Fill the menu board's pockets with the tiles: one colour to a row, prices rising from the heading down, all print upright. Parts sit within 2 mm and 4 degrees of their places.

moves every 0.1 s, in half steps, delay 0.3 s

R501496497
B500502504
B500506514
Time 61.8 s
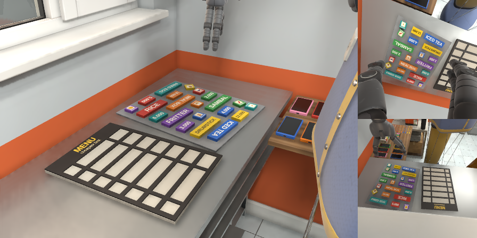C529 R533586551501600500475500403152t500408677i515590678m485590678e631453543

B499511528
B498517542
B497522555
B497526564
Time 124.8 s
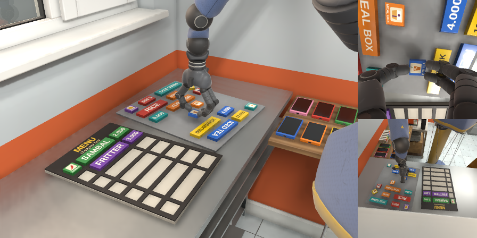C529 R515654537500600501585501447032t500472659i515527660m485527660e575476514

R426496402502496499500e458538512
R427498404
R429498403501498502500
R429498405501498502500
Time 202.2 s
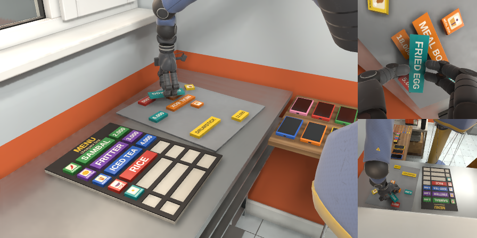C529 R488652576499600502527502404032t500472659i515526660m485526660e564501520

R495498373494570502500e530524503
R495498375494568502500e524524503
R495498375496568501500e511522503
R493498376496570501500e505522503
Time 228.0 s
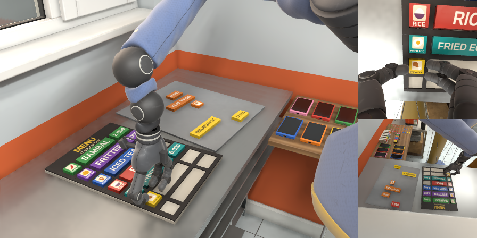C529 R483656429500600503548498588036t500470659i515529661m485529660e524523514

R542478583498542501500e589400515
R548482602499552503500e597398507
R553486611499558503500e601396501
R557492618498560501500
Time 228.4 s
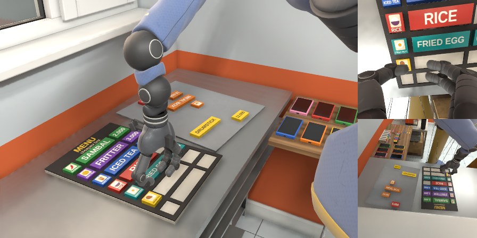C529 R488650440500600502564498577038t500469659i515529661m485529660e534511516

R555492617498560501500
R555496617498560501500
R555496617498560501500e573442487
R555498617501560502500e568456489
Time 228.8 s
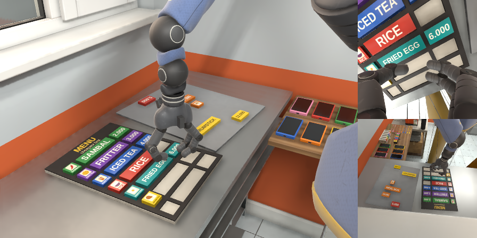C529 R499648463500600501589499545038t500469659i515529661m485530660e554489517

R555498617501560502500e561464489
R555500617500560500500e551472490
R554502615500558500500e544484492
R549504606500554500500e537494497
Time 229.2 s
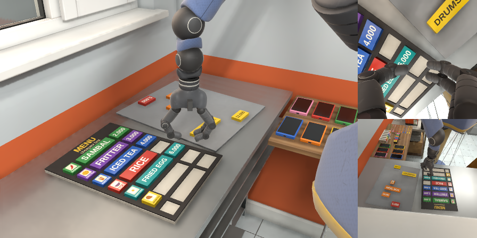C529 R510648488500600501600500502038t500469659i515529661m485530660e570476514

R545508595500550500500e527504500
R535512577500540500500e518512503
R528514560500530500500
R519512540500522500500
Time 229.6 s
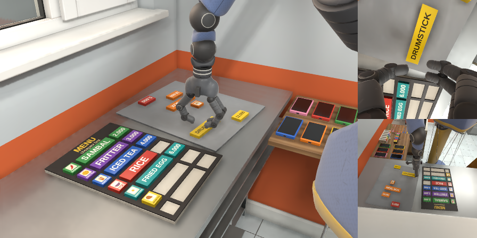C529 R520649512500600500592500461038t500469659i515529661m485530660e580471512

R512508524502514499500
R504504507
hold
hold
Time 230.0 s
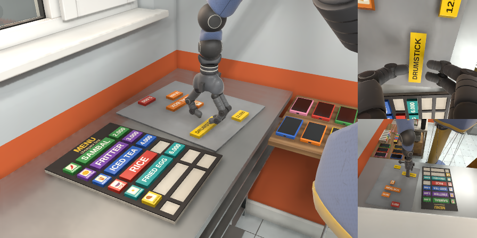C529 R526653523500600499582500443038t500469659i515529661m485530660e584472512

hold
hold
hold
R497498499
R495498497
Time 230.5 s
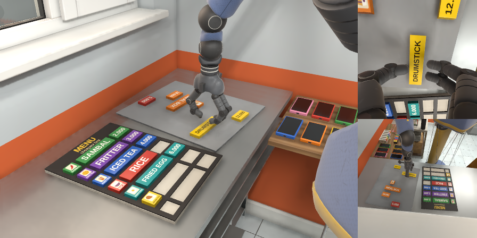C529 R526653524500600500581500442038t500469659i515529661m485530660e584473512

R497496497
hold
hold
R500508500
R501518502
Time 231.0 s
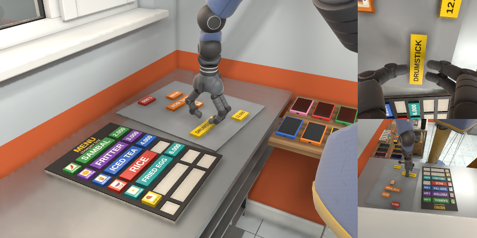C529 R526653524500600500581500442038t500469659i515529661m485530660e584473512

R500524500
R502524499
R499522498
R499516498
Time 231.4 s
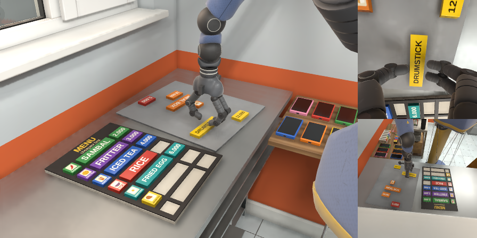C529 R526656525500600500581500442038t500469659i515529661m485530660e582474513

R501508497
hold
hold
R499496498
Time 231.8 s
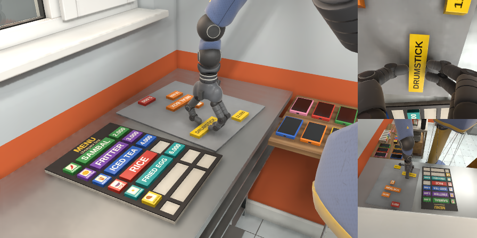C529 R526661525500600500581500442038t500469659i515529661m485530660e580477514

Rt500506500i500495500m500496500
Rt500507500m500495500
Ri500494500m500495500
Rt500500499i500498499m500499500
Rt500502497i500497498m500498499
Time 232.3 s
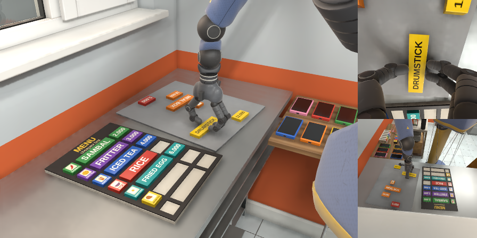C529 R526661525500600500581500442036t500470659i515529661m485529660e579478514

Rt500504496i500496497m500497498
R499496498t500503498i500498499m500499499
R499488498
R499480498t500504498i500497499m500497499e508500499
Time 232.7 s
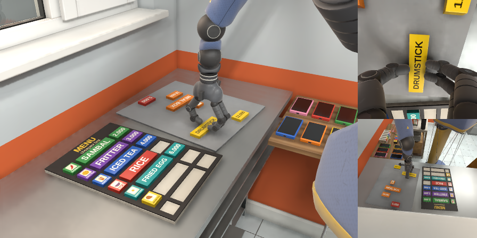C529 R526661524500600500581500442032t500472659i515526660m485526660e579477514

R499476492t500505498i500496499
R497474484m500496499
R490476468500498500500t500506498i500495499
R480478452i500495498m500495498
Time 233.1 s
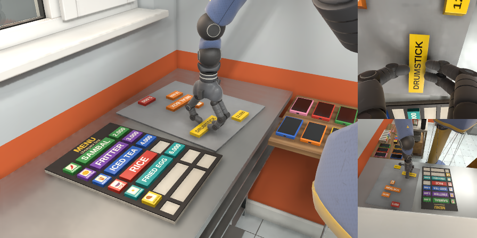C529 R526659525500600500581500442032t500472659i515526660m485527660e581477514

R471482431501496502500
R463484411501494502500e483512506
R457488394501494502500e478522509
R452492383501494502500e468530512
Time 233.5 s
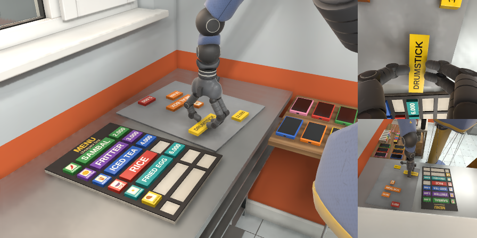C529 R524655519500600500582500443032t500472659i515526661m485527660e582474513

R447496376499494503500e456536514
R448496378499494503500e448542515
R450498378501494502500e442548517
R452500379501494502500e433556515
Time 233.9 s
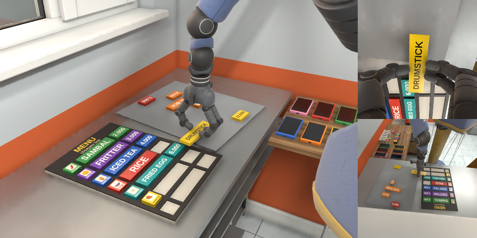C529 R515652498498600501584502446032t500472659i515526660m485526660e578477514

R455500386501494502500e430558512
R459500400501494502500e436556510
R467500418
R475500435498496501500
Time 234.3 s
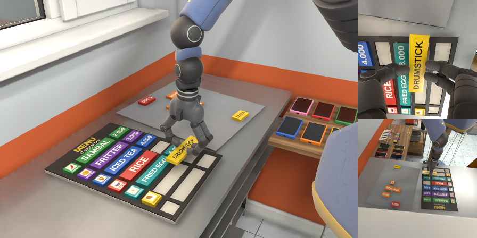C529 R504652473496600501586504450032t500472659i515526660m485526660e567486517

R486500456
R491500473
R498498486
hold
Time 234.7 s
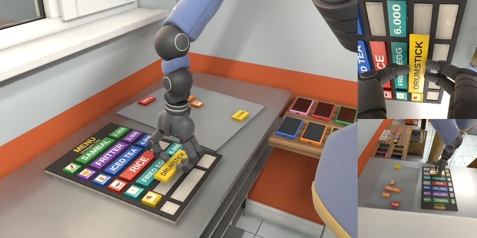C529 R497653455495600501588505453032t500472659i515526660m485526660e554497518

hold
hold
hold
R504498499
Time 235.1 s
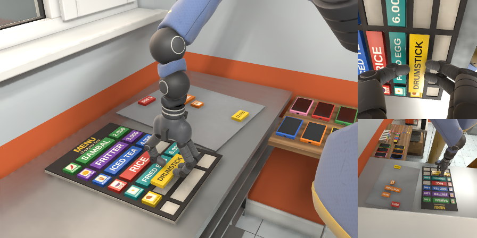C529 R495653452495600501588504453032t500472659i515526660m485526660e551499518

R506498500
hold
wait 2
R502506499502500499500
R502514499501500497500
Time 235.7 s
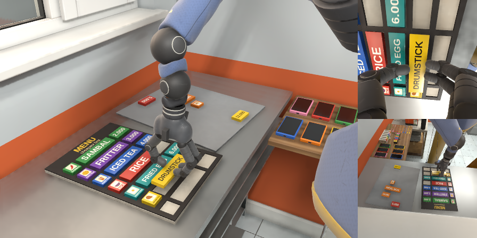C529 R496653452495600501588505453032t500472659i515526660m485526660e552499518

R501518497
R501514497
R503510497
R504506499
